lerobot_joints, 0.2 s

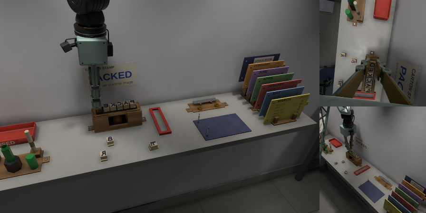R joints 49 43 95 3 38 129, 594 -636 125, 7 -4 -100, 0 -100 4, 23. Torso joints 162. Camera 579 67 578, -24 -78 -58, -96 28 2
{"j1.pos": 49.1, "j2.pos": 42.5, "j3.pos": 95.0, "j4.pos": 2.5, "j5.pos": 37.8, "j6.pos": 128.7, "grip.pos": 13, "t1.pos": 162.0}

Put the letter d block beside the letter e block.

{"j1.pos": 49.0, "j2.pos": 43.1, "j3.pos": 95.2, "j4.pos": 2.5, "j5.pos": 37.1, "j6.pos": 128.7, "grip.pos": 0, "t1.pos": 162.0}
